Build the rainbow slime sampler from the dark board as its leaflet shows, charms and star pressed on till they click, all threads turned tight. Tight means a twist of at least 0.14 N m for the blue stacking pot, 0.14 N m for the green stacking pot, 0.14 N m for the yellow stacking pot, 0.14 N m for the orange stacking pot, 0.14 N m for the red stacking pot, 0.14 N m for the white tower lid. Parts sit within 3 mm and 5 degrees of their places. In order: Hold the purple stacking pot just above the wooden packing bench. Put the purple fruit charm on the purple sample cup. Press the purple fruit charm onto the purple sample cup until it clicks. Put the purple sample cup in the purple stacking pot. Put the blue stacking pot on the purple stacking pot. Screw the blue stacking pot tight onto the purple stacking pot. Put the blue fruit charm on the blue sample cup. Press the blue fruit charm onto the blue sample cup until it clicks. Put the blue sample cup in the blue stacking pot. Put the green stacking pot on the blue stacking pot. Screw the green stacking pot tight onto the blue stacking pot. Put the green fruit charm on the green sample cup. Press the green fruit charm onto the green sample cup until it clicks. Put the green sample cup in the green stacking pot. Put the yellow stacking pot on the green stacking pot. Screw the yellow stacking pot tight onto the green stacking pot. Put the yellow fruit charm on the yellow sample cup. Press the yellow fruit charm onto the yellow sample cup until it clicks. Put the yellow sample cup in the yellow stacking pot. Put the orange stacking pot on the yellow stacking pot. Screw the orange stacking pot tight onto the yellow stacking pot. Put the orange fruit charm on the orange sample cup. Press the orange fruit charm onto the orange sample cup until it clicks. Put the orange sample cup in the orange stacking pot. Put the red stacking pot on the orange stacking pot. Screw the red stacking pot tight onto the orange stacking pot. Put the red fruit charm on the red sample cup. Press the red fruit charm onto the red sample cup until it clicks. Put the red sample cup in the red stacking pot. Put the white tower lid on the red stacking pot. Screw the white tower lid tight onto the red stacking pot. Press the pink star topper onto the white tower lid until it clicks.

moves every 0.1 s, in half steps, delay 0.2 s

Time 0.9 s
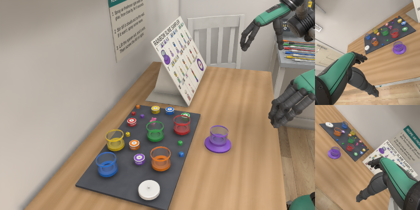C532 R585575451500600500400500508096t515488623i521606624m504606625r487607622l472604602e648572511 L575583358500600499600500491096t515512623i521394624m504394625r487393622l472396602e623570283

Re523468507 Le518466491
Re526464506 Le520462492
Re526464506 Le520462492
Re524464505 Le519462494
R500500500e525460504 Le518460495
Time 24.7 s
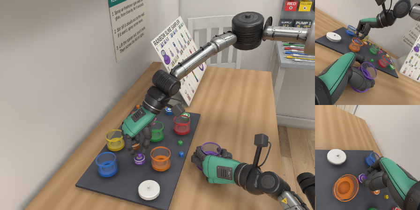C532 R481629386501600500410500457003t515534625i516559625m507544566r490541559l478541554e569560447 L534632387498538593600500502041t515484624i524429625m507426625r490457555l478458551e588616265

R499506502 Lt503470492i498517495m499515495
R500504500 Lt503466491i498518495m499517495
Lt503464490i497519494m499518494
hold
Lt504465490
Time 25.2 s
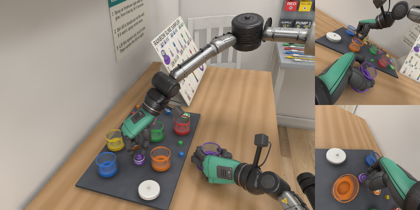C532 R481631387500600500410500457003t515534625i516559625m507544566r490541559l478541554e569561447 L534632387498538593600500502041t515484624i524429625m506426625r490457555l478458551e588616265

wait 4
Rt501503499i500498499
Rt500501500i500499500
Rt500499500i500501500
Rt500498500i500501500
Rt500497500i500502500
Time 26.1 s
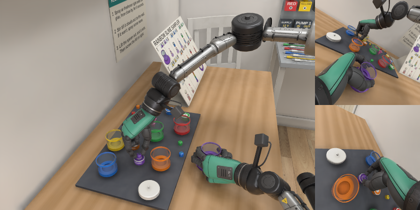C532 R481631387500600500410500457004t515533625i516560625m507544566r490541559l478541554e569561447 L534632387498538593600500502041t515483624i523429625m506426625r490457555l478458551e588616265

Rt500497500i500503500
Rt500497500i500503500
Rm500500502r500500502l500500502
Ri499501500m500498504r500498503
Rm500498504r500498503l500500503
R500490500m500499503r500499503
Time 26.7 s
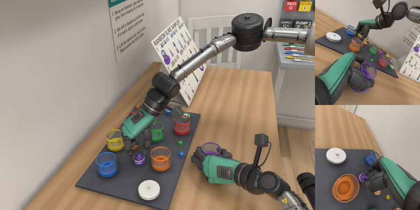C532 R481631387500600500410500457010t515529625i516564625m507544566r490541559l478541554e569561447 L534632387498538593600500502041t515483624i523429625m506426625r490457555l478458551e588616265

R500474500m500500502l500500502
R493468496m500500502
R481480488m500501502r500501502l501499502
R476496486
R483506489l500499501
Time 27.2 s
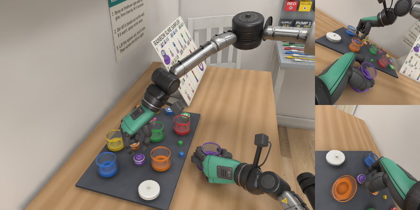C532 R481628387500600500410500457010t515529625i515565625m507542571r491539564l478540558e569559447 L534632387498538593600500502041t515483624i523429625m506426625r490457555l478458551e588616265

R495512497m499501501
R500520500m499501501 Lt503465490
R501526503m500501501e499504497
R500532500t500501500
R500538500m500500501
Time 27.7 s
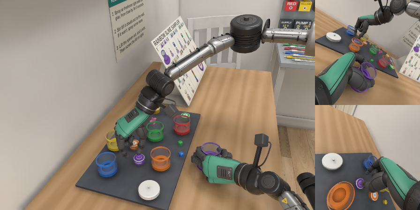C532 R477628385500600500410500457011t515528625i515565625m506543573r491540566l478539559e566561443 L534632387498538593600500502041t515483624i523429625m506426625r490457555l478458551e588616265

R501542503 L497500501t503469492i499518495m500517494
R500544504t502503500 Lt503466490i499520494m500518493
Lt503468492i498518495m500517494
R500544504t503503500 Lt502476495i498514496m500513496
Rt503504500
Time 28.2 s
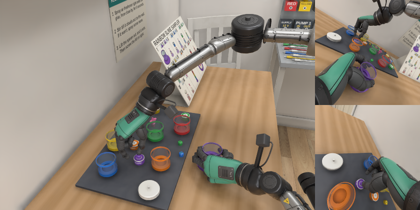C532 R477629384500600500410500457012t513527624i515565625m506543574r491540566l478539559e566561442 L535632387498538593600500502041t514483624i524430625m506426625r490457555l478458551e588615265

R500532504
R500508504t504504500 Lm499513496
R500490504
R503482504 Lt503471494i498515496m499514496
R513482506 Lt503467492i498517495m499516495
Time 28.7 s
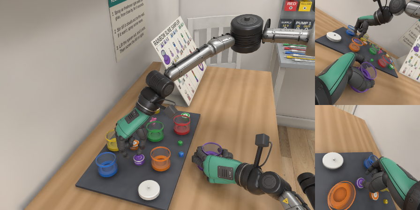C532 R477629385502600501410502457010t515529624i515565625m506543574r491540566l478539559e566561442 L534632387498537593600499502041t514484624i524430625m506426625r490457555l478458551e588616265

R524490510t499499500 Lt504464490i498518494m499517494
R524498510t498498500
R511506505
R502514501 Lm500518494
R499524497 Lt503472494i498515496m500514496
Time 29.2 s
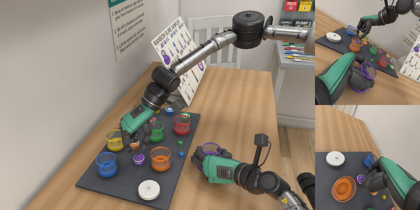C532 R481626387500600500410500457009t516530624i515565625m506543574r491540566l478539559e569559447 L534632387498538593600500502040t514484624i524430625m506426625r490457555l478458551e588616265

R500524500e496504494 Lt502475495i499513497m500513496
R500514500
hold
hold
hold
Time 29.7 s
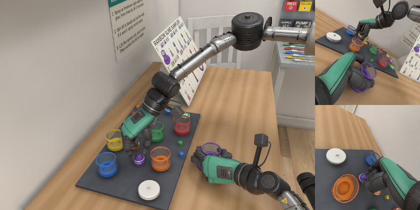C532 R481631386500600500410500457010t515529624i515565625m506543574r491540566l478539559e568560446 L534632387498538593600500502041t514484624i524430625m506426625r490457555l478458551e588615265

Rt500504500i501495500 Lt503471494i498515496m500514496
Lt503468492i498517495m500516495
Rt499504500i500495500 Lt504464490i497519494m499518494
Rt500504500i500495500
Rt500504500i500499500 Lt503467492i498517495m499516495
Rt500501500i500497499 Lt503474494i499514496m500513496
Rt500504498i501493497m500500497r499501498l501500498
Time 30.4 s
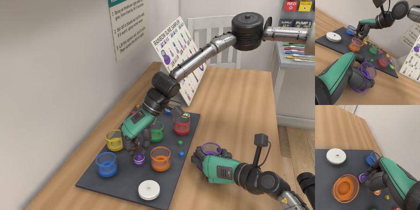C532 R481631386500600500410500457003t515533624i516560626m506543574r491540566l478539559e568560446 L534632387498538593600499502040t514483624i523430625m506426625r490457555l478458551e588615265

Rr500500497 Lt503475495i498513497
Rt501507498i501494498m500500497r500500497l501500497
Ri501495499m500500497r500500497
Rm500500497r500500497l500500498
Rm500500497r500501498l500501498
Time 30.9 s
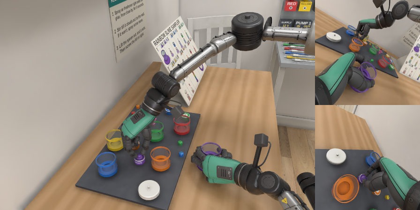C532 R481631386500600500410500457002t515533624i516557625m506543572r490540563l479539557e568560446 L534632387498538593600499502041t515484624i524430625m506426625r490457555l478458551e588615265

hold
R502490501m500500498r499501499l500501499 Lt503470493i498516496m499515496
R502466501 Lt503466491i498518495m499517495
R509440500 Lt504465490i498519494m499518494
R524420501
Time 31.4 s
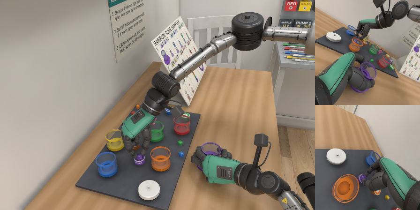C532 R481630386500600500410500457002t515534624i516558626m506544568r490541560l479540554e569560447 L534632387498537593600500502041t515484624i524430625m506426625r490457555l478458551e588615265

R549426500500502500500
R578450501500504500500e542464550
R603474500500504500500e552474557
R614486501500504500500e558480558
R618486501501506498500
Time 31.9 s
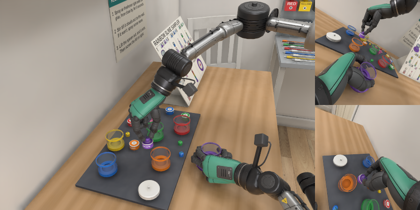C532 R490614387499600500409499458002t515534624i516558626m506544567r490541560l478541554e575552454 L534632387498537593600500502040t515483624i524430625m506426625r490457555l478458551e588615265

R620488501501506498500
R614492499499504497500
R604502498499504497500
R583514499
R555524501501502498500e520506510
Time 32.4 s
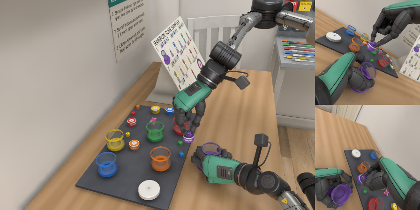C532 R520610387499600500407499463002t515534624i516558626m506544567r490541560l478541554e590550468 L534632387498538593600500502040t515483624i524430625m506426625r490457555l478458551e588616265

R529524501
R513516500
hold
R503502499
hold
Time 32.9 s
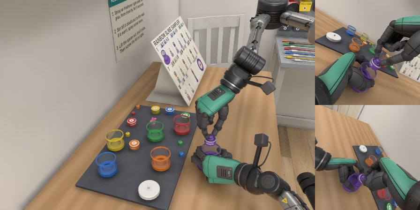C532 R533615387499600500407499464002t515534624i516558626m506544567r490541560l478541554e595552472 L534632387498538593600500502040t515483624i524430625m506426625r490457555l478458551e588615265

hold
R501514494
R501530489
R501540489
R501542494
R501536498
